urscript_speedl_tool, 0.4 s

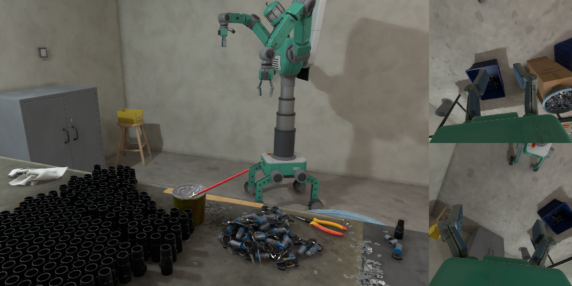R 75 11 2674, 0 100 -1, 7 -1 -100, 116. L 284 262 1787, 0 100 0, 90 0 -43, 50. Base. Camera 1248, 0 29 96, 100 0 0

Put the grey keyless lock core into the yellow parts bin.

speedl(in_tool([0.000, 0.006, -0.001, 0.00, 0.00, 0.00]), a=5) # right
rq_move(0) # right
speedl(in_tool([-0.004, 0.002, 0.003, 0.00, 0.00, 0.00]), a=5) # left
rq_move(146) # left
set_base([-0.009, 0.133, -0.015])
